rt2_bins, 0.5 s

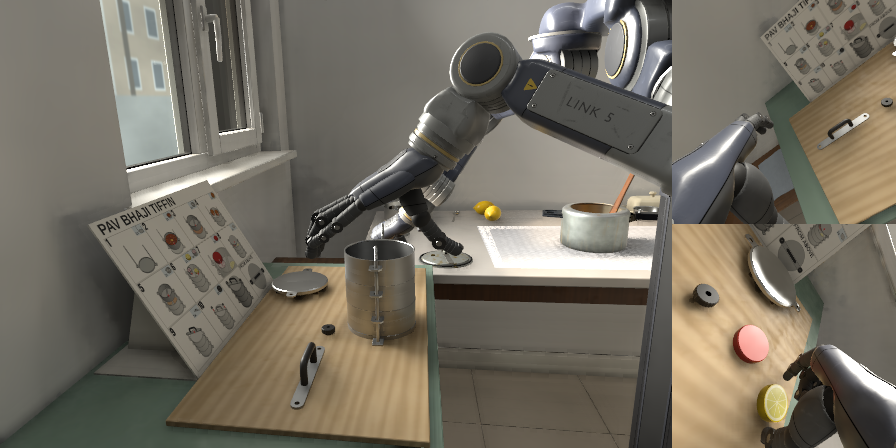R 439 -279 33, 0 -28 -96, 100 0 0, 42, tips 15 8 124, 15 86 126, 6 43 74, -10 40 66, -21 39 60. L 400 290 243, 0 -1 -100, -100 0 0, 96, tips 16 37 106, 21 -130 107, 4 -130 108, -12 -131 104, -30 -123 86. Base. Camera 354 830 429, 18 -95 -25, -98 -18 -5

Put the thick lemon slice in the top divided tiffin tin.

0 128 128 123 128 128 128 155 128 132 128 128 126 128 128 128 128 128 128 128 128 128 128 128 128 128 128 128 128 0 128 128 128 128 128 128 128 128 128 128 128 128 128 128 128 128 128 128
